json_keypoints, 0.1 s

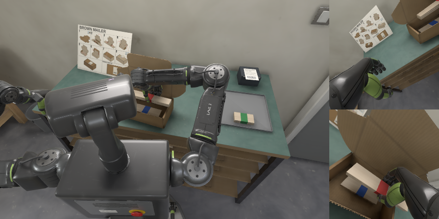R 470 -42 931, -1 -1 -100, 94 -34 -1, 34, tips 15 22 124, 20 71 125, 4 71 126, -13 71 122, -28 66 109. L 345 391 972, 1 1 -100, -99 17 -1, 60, tips 15 -9 125, 21 -84 125, 4 -84 125, -13 -85 122, -27 -87 109. Base. Camera -201 -138 1564, 68 2 -73, 2 -100 -2
{"right": {"points": [471.1, -40.5, 1051.0, 444.4, -32.9, 931.2, 494.7, -51.2, 930.8], "thumb": [14.9, 22.3, 124.1], "index": [20.3, 70.8, 125.5], "middle": [4.3, 71.0, 125.5], "ring": [-12.7, 70.8, 121.6], "little": [-27.7, 66.4, 109.0]}, "left": {"points": [343.9, 389.8, 1092.4, 305.5, 397.3, 972.2, 383.9, 384.0, 972.6], "thumb": [14.8, -9.4, 124.6], "index": [21.1, -83.9, 125.4], "middle": [4.1, -84.1, 125.2], "ring": [-12.9, -84.9, 122.1], "little": [-27.3, -87.2, 109.3]}, "base": [0.0, 0.0, 0.000]}

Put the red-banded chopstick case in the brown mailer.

{"right": {"points": [480.4, -16.2, 1015.6, 461.3, -10.8, 895.6, 497.6, -23.9, 895.5], "thumb": [17.9, 64.1, 106.2], "index": [19.9, 46.6, 117.4], "middle": [4.4, 57.5, 120.5], "ring": [-12.1, 64.2, 120.6], "little": [-27.7, 66.3, 109.0]}, "left": {"points": [343.9, 389.5, 1092.4, 305.6, 397.1, 972.2, 383.8, 383.8, 972.6], "thumb": [14.7, -9.2, 124.2], "index": [21.1, -83.7, 125.4], "middle": [4.0, -84.1, 125.2], "ring": [-13.0, -85.0, 122.0], "little": [-28.0, -87.3, 109.3]}}
